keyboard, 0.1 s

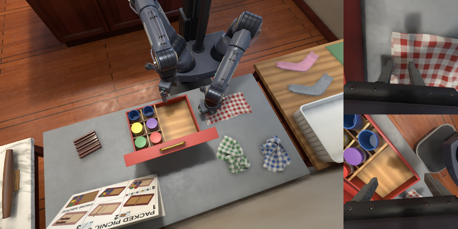R -27 736 427, 0 100 1, 30 -1 95, 104. L 187 917 379, 3 100 0, 93 -2 36, 34. Base. Camera 1730, -2 93 38, 100 2 0

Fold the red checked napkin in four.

L> d1 r1 w1 x10
